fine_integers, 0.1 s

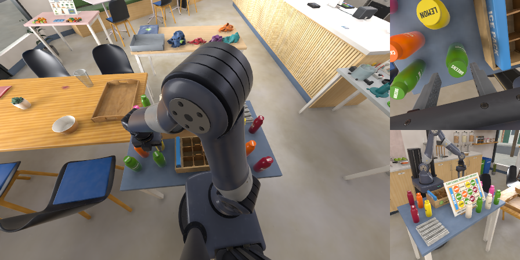R 289 315 1028, 0 0 -100, -3 -100 0, 51. Base. Head -6 57. Camera 10 147 1602, 54 -6 -84, -11 -99 0
28946,31461,102837,31388,-410,29,5064,0,0,0,-1076,9988

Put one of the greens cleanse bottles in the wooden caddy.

28096,31228,100536,31381,-405,10,5064,12,-5,-5,-1088,9977
